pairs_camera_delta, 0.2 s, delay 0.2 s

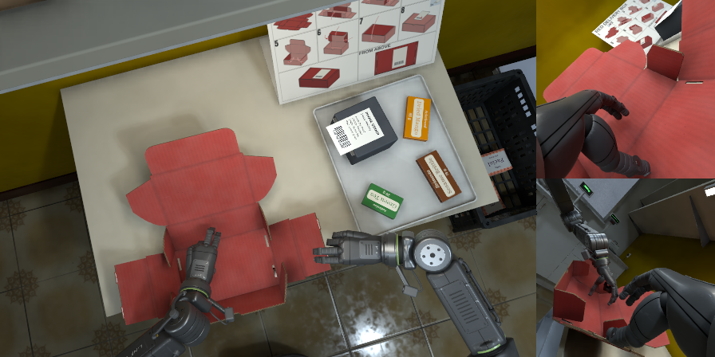R 123 159 890, -56 15 81, -83 -13 -55, 40, tips 13 13 105, 20 66 105, 5 65 106, -8 34 55, -18 33 50. L -126 166 1002, 3 -12 99, -12 98 12, 67, tips 13 0 104, 20 -77 105, 5 -81 105, -8 -34 56, -18 -33 50. Base. Camera 1052, 0 -21 -98

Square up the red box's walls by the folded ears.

R: position x=-18 y=+4 z=+3 rotation rx=+4.3 ry=+7.5 rz=-0.7 grip=-12 thumb thumb_x=+0 thumb_y=+7 thumb_z=-1 index index_x=-1 index_y=-5 index_z=+0 middle middle_x=+0 middle_y=-6 middle_z=-1 ring ring_x=+0 ring_y=+0 ring_z=+0 little little_x=+0 little_y=+0 little_z=+0 | L: position x=-11 y=+4 z=-59 rotation rx=-0.5 ry=-2.3 rz=+16.1 grip=-31 thumb thumb_x=+0 thumb_y=-17 thumb_z=+0 index index_x=+0 index_y=+12 index_z=+0 middle middle_x=+0 middle_y=+19 middle_z=+0 ring ring_x=+0 ring_y=+0 ring_z=+0 little little_x=+0 little_y=+0 little_z=-1 | base forward=+0 left=+0 turn_left=+0.0
